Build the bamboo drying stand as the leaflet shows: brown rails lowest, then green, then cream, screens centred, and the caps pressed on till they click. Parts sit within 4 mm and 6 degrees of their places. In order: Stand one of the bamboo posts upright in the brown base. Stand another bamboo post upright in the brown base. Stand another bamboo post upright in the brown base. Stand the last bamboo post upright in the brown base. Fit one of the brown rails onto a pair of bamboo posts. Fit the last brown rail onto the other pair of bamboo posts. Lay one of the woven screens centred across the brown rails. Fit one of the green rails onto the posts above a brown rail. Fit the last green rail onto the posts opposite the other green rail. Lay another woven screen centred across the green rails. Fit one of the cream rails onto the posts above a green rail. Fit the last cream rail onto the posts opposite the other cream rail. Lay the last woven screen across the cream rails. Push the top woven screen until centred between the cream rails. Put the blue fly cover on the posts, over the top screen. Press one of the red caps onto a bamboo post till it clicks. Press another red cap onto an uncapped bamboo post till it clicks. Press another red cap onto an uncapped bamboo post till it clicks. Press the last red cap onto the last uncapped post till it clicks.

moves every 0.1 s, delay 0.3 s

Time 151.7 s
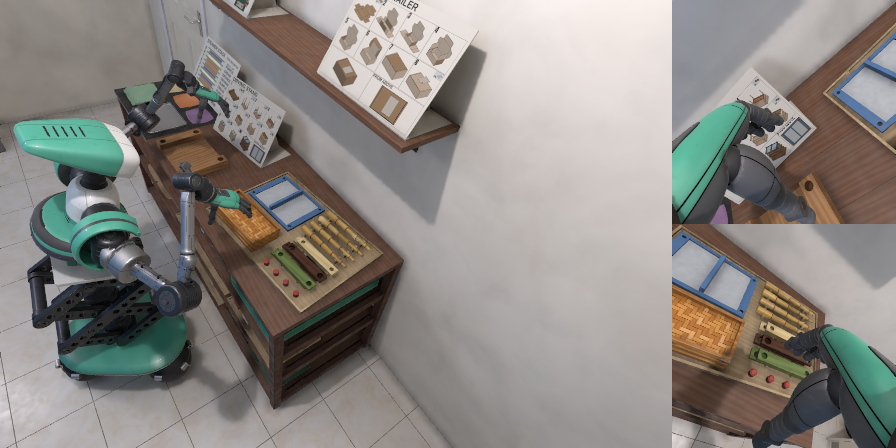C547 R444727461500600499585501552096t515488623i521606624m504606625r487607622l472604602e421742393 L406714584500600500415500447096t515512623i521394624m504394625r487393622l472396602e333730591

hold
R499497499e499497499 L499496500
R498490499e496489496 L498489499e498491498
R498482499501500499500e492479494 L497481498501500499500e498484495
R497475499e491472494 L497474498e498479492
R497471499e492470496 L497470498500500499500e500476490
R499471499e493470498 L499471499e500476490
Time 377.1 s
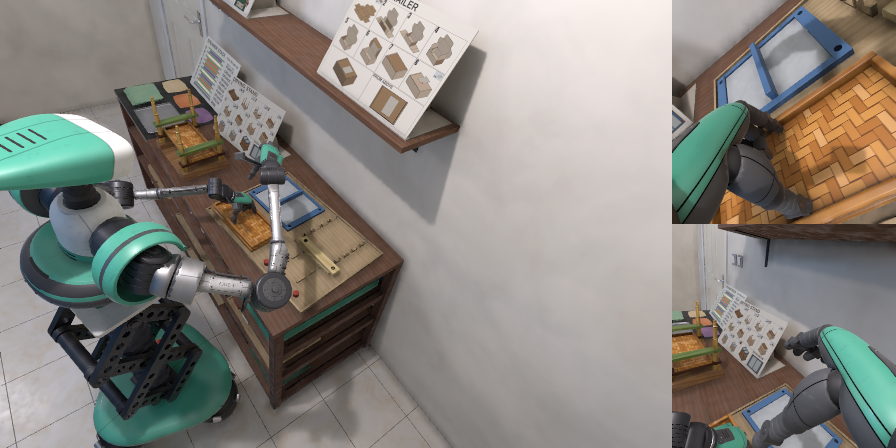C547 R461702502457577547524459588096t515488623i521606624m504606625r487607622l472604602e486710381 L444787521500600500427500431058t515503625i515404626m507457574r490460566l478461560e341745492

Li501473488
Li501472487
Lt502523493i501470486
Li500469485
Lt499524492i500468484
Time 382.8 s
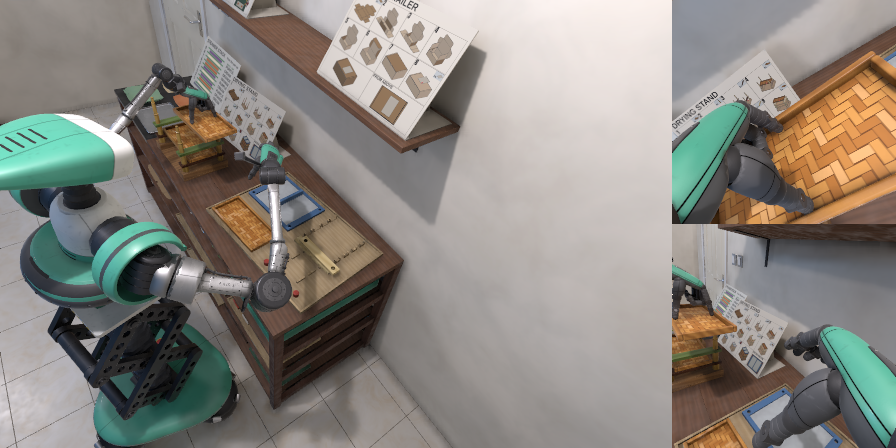C547 R461702502457577547524459588096t515488623i521606624m504606625r487607622l472604602e486710381 L397715582508599492423501436058t516502626i515403626m507457574r490460566l478461560e328711517

hold
B501502500
B502511500
B505525500
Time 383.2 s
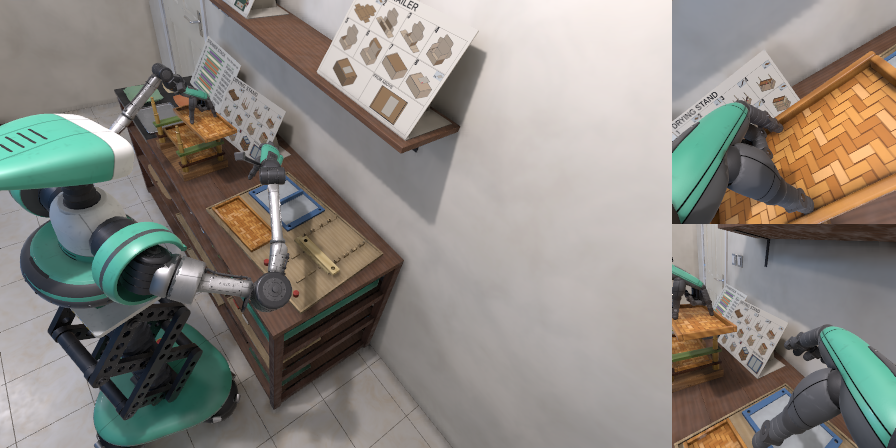C547 R461702502457577547524459588096t515488623i521606624m504606625r487607622l472604602e486710381 L397715582508599492423501436058t516502626i516403626m507457574r490460566l478461560e328711517

B507539500
L494502506t500540480i499463480 B510549500
B511557500
B512561500
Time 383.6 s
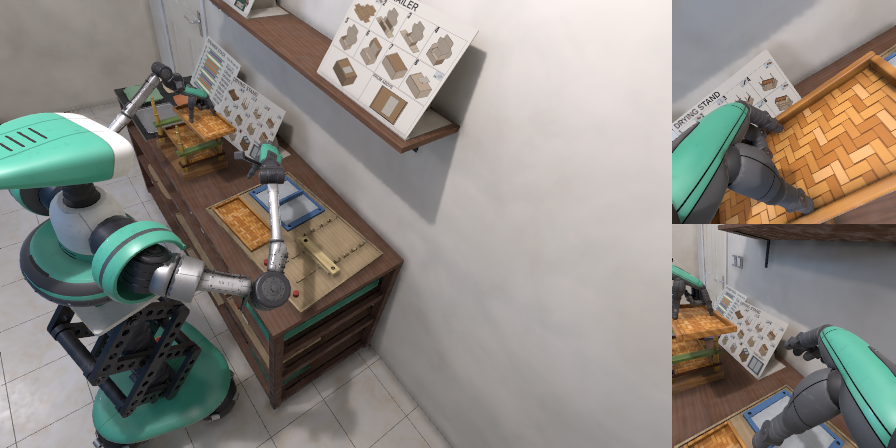C547 R461702503456576548524459588096t515488623i521606624m504606625r487607622l472604602e483710384 L396714583508599492423501436058t516502626i516403626m507457574r490460566l478461560e324711520

B512562499
B512559499
Li500462480 B511553500
B509543500
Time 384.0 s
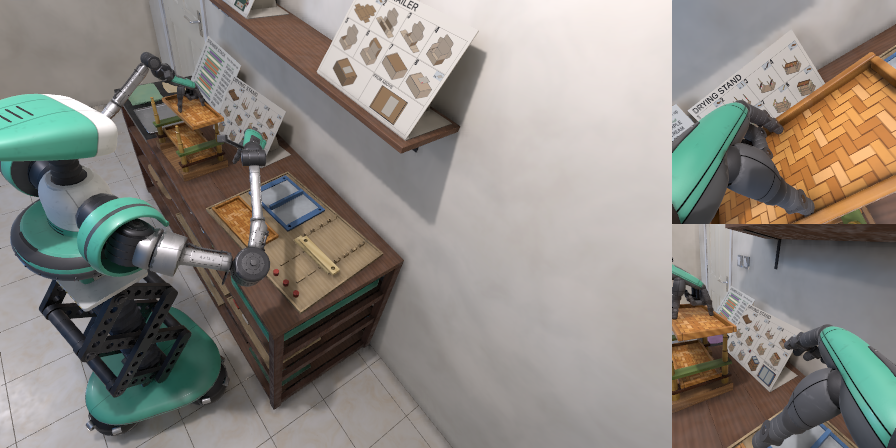C547 R443702523457577547524459588096t515488623i521606624m504606625r487607622l472604602e468710402 L379715604508599492423501436058t516504625i515404626m507457574r490460566l478461560e310711538

B506531500
Li500463483 B503517500
Li500464484
Lt500538480i500465485
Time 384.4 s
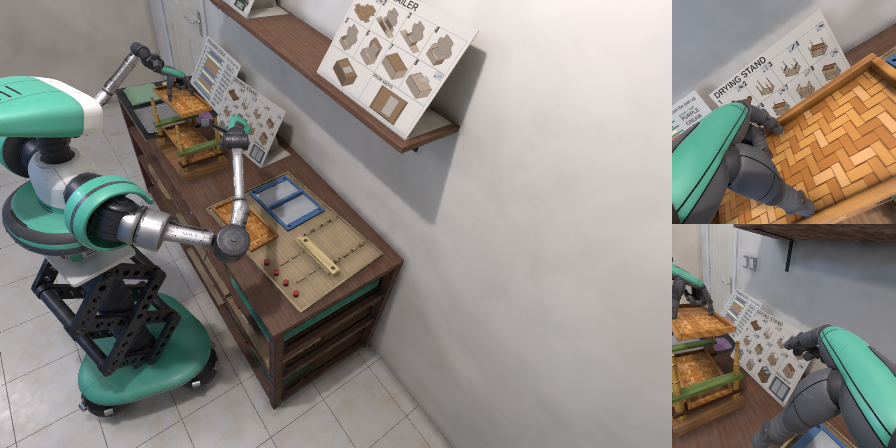C547 R428702541457577547524460588096t515488623i521606624m504606625r487607622l472604602e454710419 L364715621508599491423501436059t516505625i515406625m507457574r490460566l478461560e296711555

Li500465486
Li500466487
Li500467487
Li500468487
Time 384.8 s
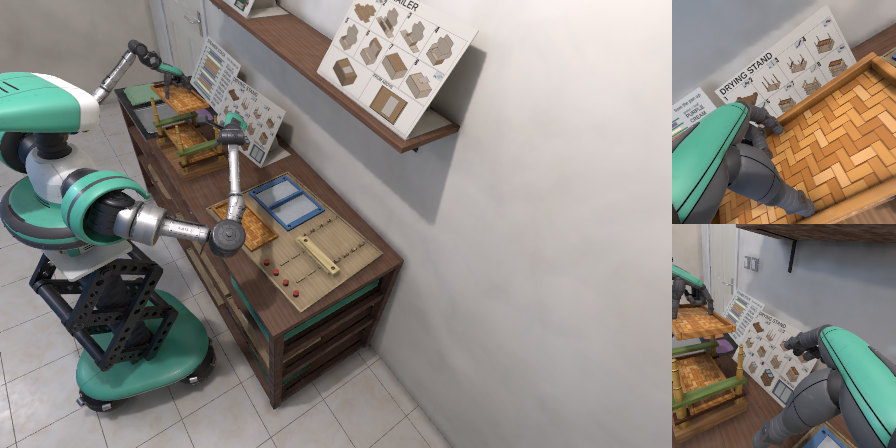C547 R426702543457577547524459588096t515488623i521606624m504606625r487607622l472604602e451710422 L362715623508599492423501436059t516505625i516406625m507457574r490460566l478461560e293711558

Li500467486
hold
Lt500535481i500465487
Li500466487
